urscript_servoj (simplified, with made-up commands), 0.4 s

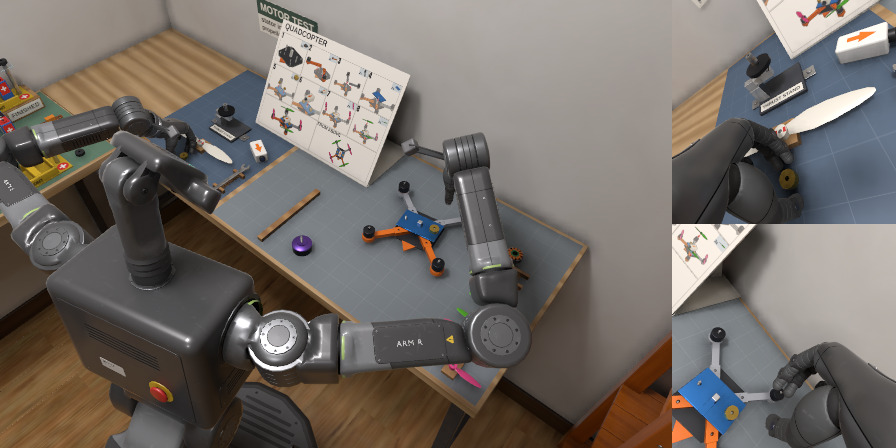R joints 106 67 -70 98 80 -82 26, 544 -360 166, 0 0 -100, 100 8 0, 26, tips 15 26 125, 24 67 126, 6 67 126, -10 40 66, -21 39 59. L joints 112 75 -104 108 71 -57 38, 528 367 18, 0 0 -100, -100 3 0, 34, tips 15 -22 124, 24 -71 125, 7 -71 125, -10 -40 66, -21 -39 60. Torso joints 186. Base. Camera -240 -455 935, 59 28 -76, 42 -91 0
right: servoj([1.8480, 1.1636, -1.2298, 1.7138, 1.3877, -1.4322, 0.4614])
right: rq_move(186)
right: set_thumb([0.015, 0.026, 0.125])
right: set_index([0.024, 0.067, 0.126])
right: set_middle([0.006, 0.067, 0.126])
right: set_ring([-0.010, 0.040, 0.066])
right: set_little([-0.021, 0.039, 0.059])
left: servoj([1.9484, 1.3036, -1.8083, 1.8903, 1.2319, -0.9917, 0.6708])
left: rq_move(165)
left: set_thumb([0.015, -0.022, 0.124])
left: set_index([0.024, -0.071, 0.125])
left: set_middle([0.007, -0.071, 0.125])
left: set_ring([-0.010, -0.040, 0.066])
left: set_little([-0.021, -0.039, 0.060])
set_torso([0.186])
set_base([0.000, 0.000, 0.0000])

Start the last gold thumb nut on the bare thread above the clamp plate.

right: set_middle([0.006, 0.068, 0.125])
left: servoj([1.9424, 1.3049, -1.8091, 1.8927, 1.2245, -0.9862, 0.6744])
left: rq_move(182)
left: set_thumb([0.015, -0.026, 0.124])
left: set_index([0.024, -0.067, 0.125])
left: set_middle([0.007, -0.067, 0.125])
left: set_ring([-0.009, -0.040, 0.066])
set_base([0.000, 0.000, 0.0001])
